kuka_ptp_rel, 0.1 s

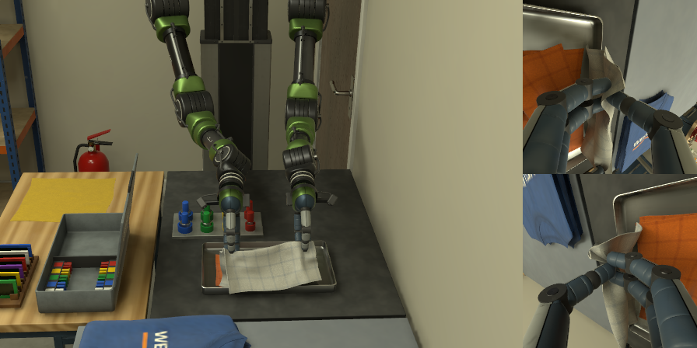R joints -18 45 50 -48 -26 -129, 879 -34 927, 60 0 -80, -80 6 -60, 0, tips 0 -2 140, 12 5 144, -12 4 145. L joints -7 39 61 -18 -24 -162, 878 143 930, 60 0 -80, 80 0 60, 0, tips 0 4 141, 12 -7 144, -12 -6 144. Torso joints 577. Base. Camera 2284 -63 1868, -88 6 -46, 6 100 2

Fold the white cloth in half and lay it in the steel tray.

R: PTP_REL {A1 -0.05, A2 -1.16, A3 2.12, A4 3.78, A5 -2.15, A6 -3.43}
L: PTP_REL {A1 -0.16, A2 -0.93, A3 1.48, A4 0.91, A5 -2.45, A6 -1.02}
